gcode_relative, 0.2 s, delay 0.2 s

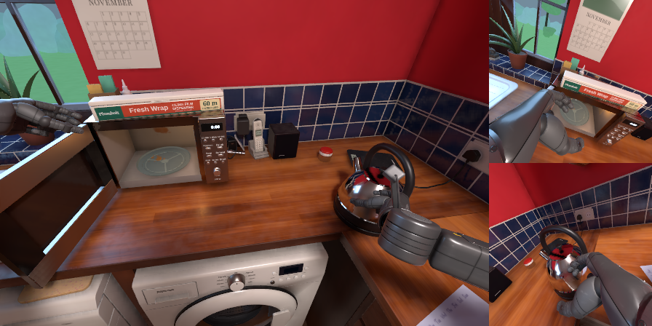R 489 -330 1098, 79 21 -58, 25 -97 0, 60, tips 15 9 125, 23 84 126, 6 84 126, -10 40 66, -21 39 60. L 536 400 1294, 49 -66 -57, -80 -60 0, 60, tips 15 -10 125, 24 -84 125, 6 -84 125, -10 -40 66, -22 -39 60. Base. Head 0 34. Camera 83 1 1495, 82 0 -57, 0 -100 0

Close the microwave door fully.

T1 G91 G1 X-0.4 Y-0.6 Z0.0 A0.0 B0.0 C0.0 S60.4
T2 G91 G1 X-0.5 Y-0.7 Z0.4 A0.0 B0.0 C0.0 S59.3
M100 (base) 19.7 23.6 4.0
